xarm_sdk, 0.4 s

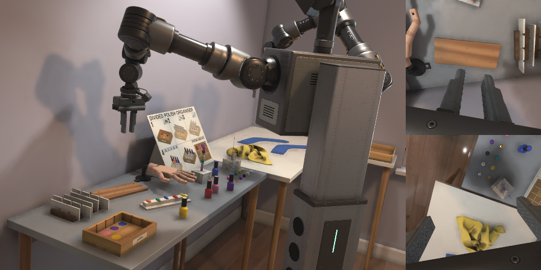R 515 -81 387, -1 1 -100, 26 97 1, 110. L 331 586 264, 0 -1 -100, -34 94 0, 24. Base. Camera -1186 908 628, 90 -37 -23, -35 -93 10
right.set_servo_cartesian([515.1, -80.6, 386.9, 179.7, -0.4, 165.1])
right.set_gripper_position(850)
left.set_servo_cartesian([331.0, 586.4, 264.1, -179.8, -0.3, -160.1])
left.set_gripper_position(183)
base.move(0.0, 0.0, 0.0)

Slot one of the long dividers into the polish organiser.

right.set_servo_cartesian([516.0, -81.6, 386.8, 179.8, -0.2, 165.1])
left.set_servo_cartesian([283.8, 636.1, 194.8, -180.1, -0.3, -150.7])
